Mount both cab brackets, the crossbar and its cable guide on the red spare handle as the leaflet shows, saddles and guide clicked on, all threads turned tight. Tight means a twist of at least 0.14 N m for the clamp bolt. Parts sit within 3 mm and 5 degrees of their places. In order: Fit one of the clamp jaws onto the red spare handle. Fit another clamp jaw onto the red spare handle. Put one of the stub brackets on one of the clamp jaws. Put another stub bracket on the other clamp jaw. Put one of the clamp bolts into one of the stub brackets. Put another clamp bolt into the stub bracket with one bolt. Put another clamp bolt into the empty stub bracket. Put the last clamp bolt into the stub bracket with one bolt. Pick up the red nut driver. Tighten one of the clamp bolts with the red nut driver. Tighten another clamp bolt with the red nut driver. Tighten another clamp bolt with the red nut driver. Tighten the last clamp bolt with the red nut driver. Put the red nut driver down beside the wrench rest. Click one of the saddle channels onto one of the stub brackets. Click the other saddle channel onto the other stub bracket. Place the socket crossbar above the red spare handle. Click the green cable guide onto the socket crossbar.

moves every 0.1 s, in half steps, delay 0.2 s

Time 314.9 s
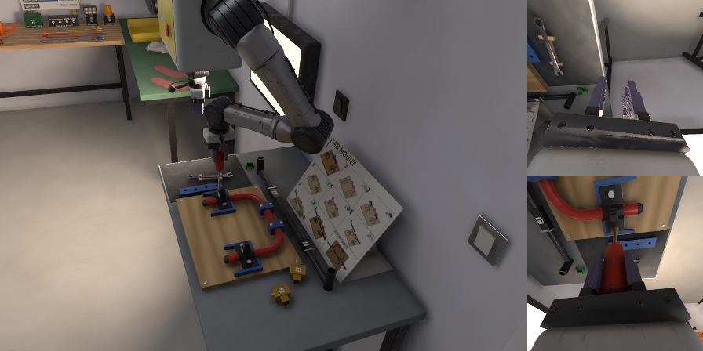C535 R476699552500600500410500457029e547643511 L448697633500600499491501600028e407604686

R501494498
R501488498
R500484500500504500500
R499480502500514500500
R498476499500522500500
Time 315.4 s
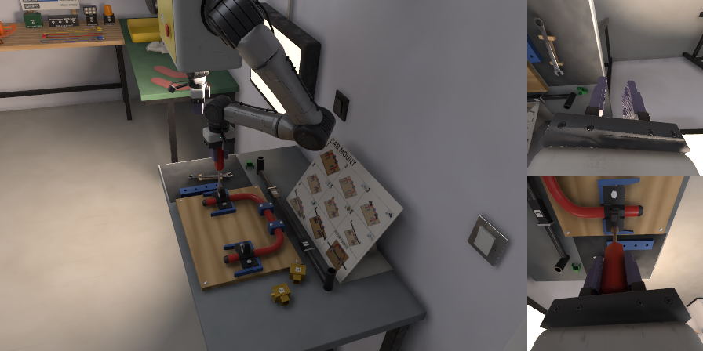C535 R477697552500600500412500453029e548642513 L448697633500600499491501600028e407604686

R498476499500528500500
R500478500500532500500
R500482500500530500500
R500490500500522500500
R500496500500512500500
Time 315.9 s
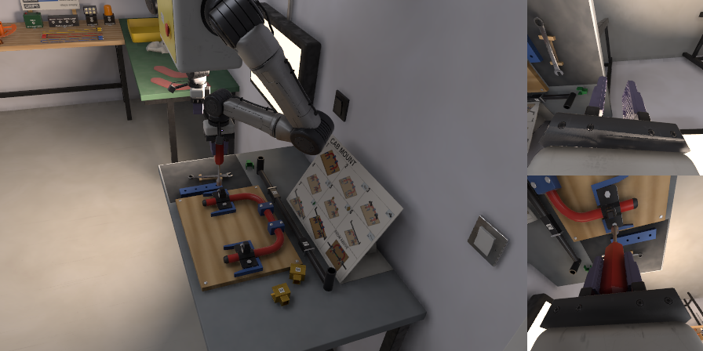C535 R476691552500600500403500478029e546645509 L448697633500600499491501600028e407604686

hold
hold
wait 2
R500508500e494504493
R500520500500498500500
R500530500
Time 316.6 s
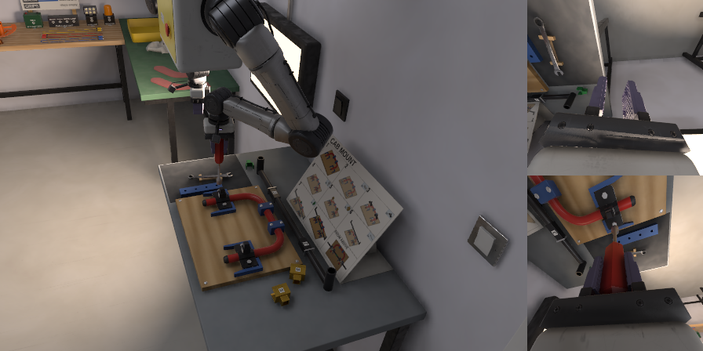C535 R476691552500600500402500481029e545645507 L448697633500600499491501600028e407604686

R502534501500498500500
R500530500500498500500
R500524500
R500518500
R500512500
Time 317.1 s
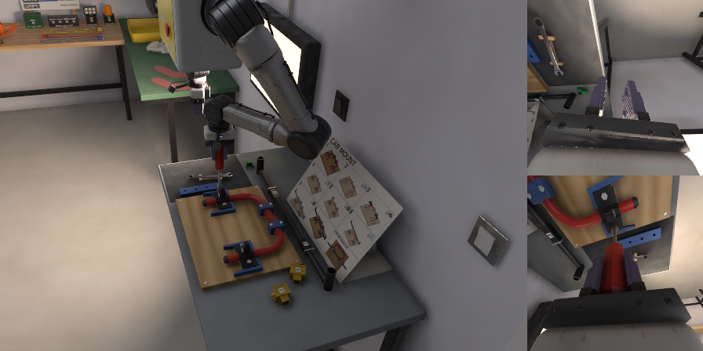C535 R476699552500600500402500479029e544646506 L448697633500600499491501600028e407604686

hold
hold
R501504498
R501494498500504500500
R501492498500522500500
R500494500500540500500
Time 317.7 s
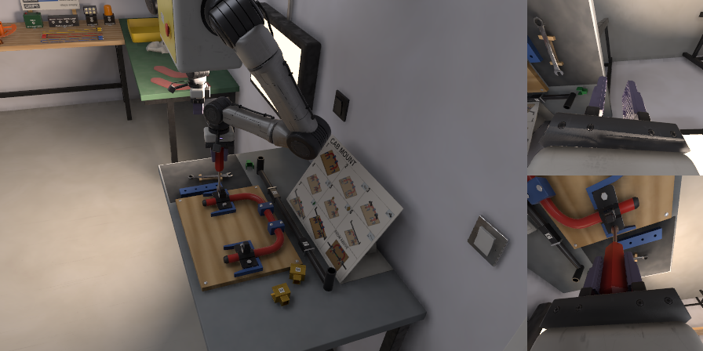C535 R477699552500600500402500480029e544646506 L448697633500600499491501600028e407604686

R500500500500532500500
hold
R502508501
R500516500
R498514499
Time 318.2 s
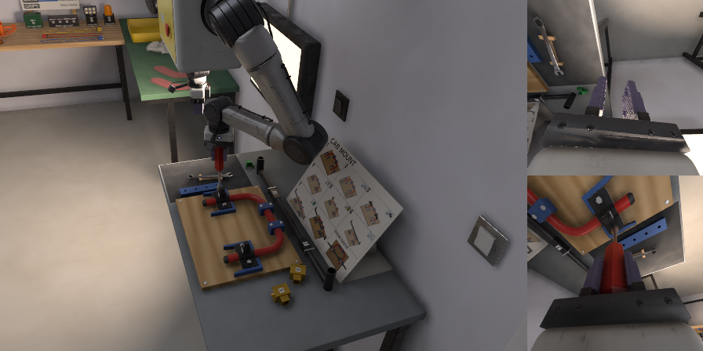C535 R477699552500600500400500500029e541648502 L448697633500600499491501600028e407604686

hold
R501514498
hold
R501512498
R501504498
R501494498500496500500
R501494498500476500500
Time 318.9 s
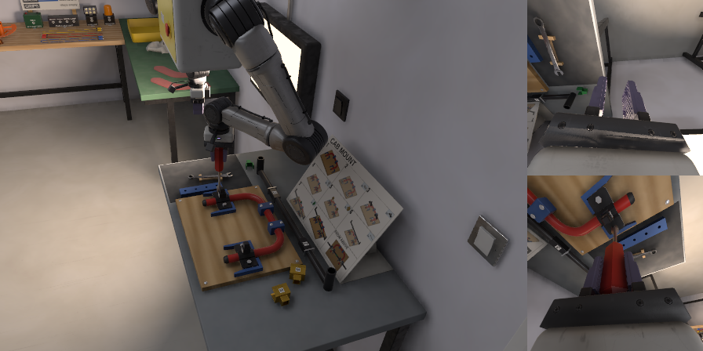C535 R477699552500600500400500500029e541648502 L448697633500600499491501600028e407604686

R500494500500456500500e518486528
R500498500500446500500
R498500499500448500500
R500500500500468500500
R500500500
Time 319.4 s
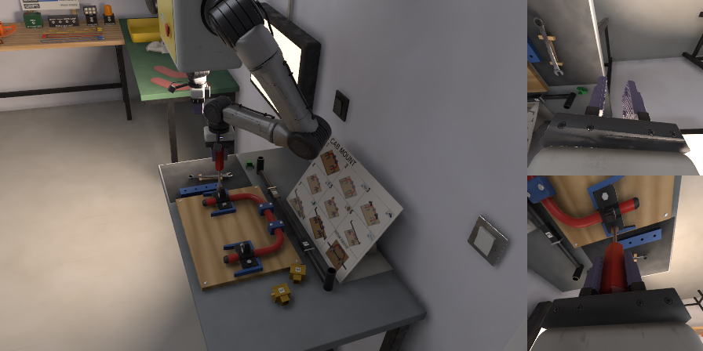C535 R476698552500600500405500468029e546644509 L448697633500600499491501600028e407604686

R499508497
R500518500
hold
R501514498
hold
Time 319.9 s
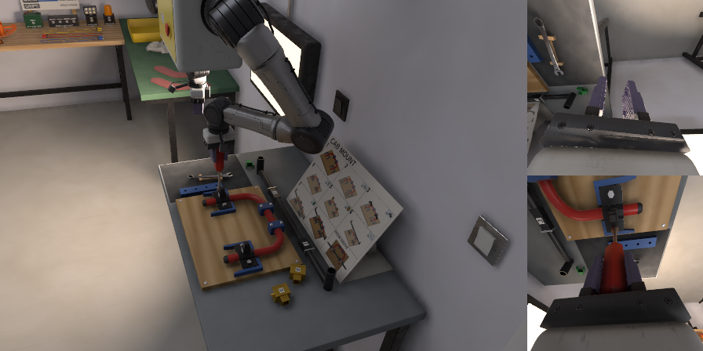C535 R476699552500600500409500459029e546644511 L448697633500600499491501600028e407604686

hold
R501504498
R501494498500496500500
R501494498500476500500
R500494500498456499500
R500498500498446499500
R500498500500448500500e516478538
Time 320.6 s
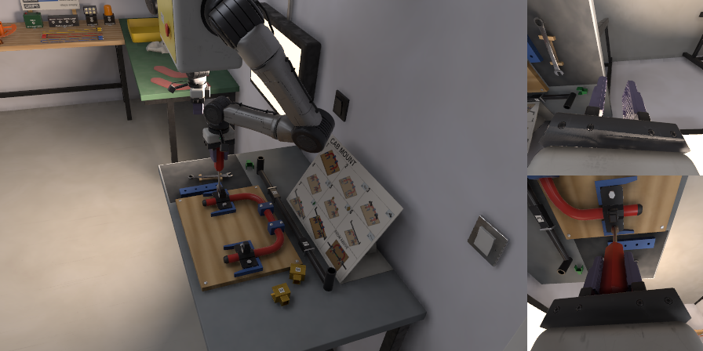C535 R476698552500600500417500445029e549642515 L448697633500600499491501600028e407604686

R501500498499468502500
hold
R500510500500498500500
R499518502
R500516500
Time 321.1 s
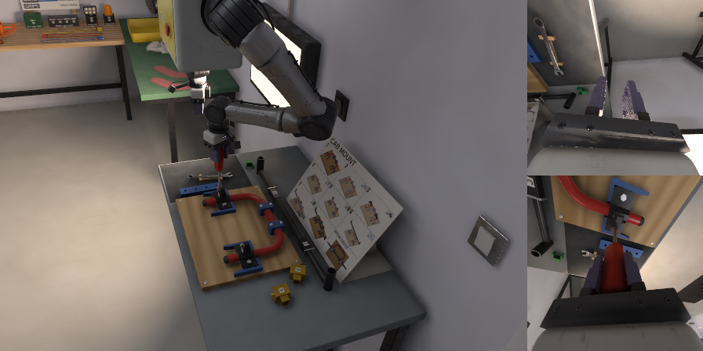C535 R476698552500600500433499426029e551638520 L448697633500600499491501600028e407604686

hold
hold
R500504500
R499496502500506500500
R501494504500524500500
R501494504500540500500
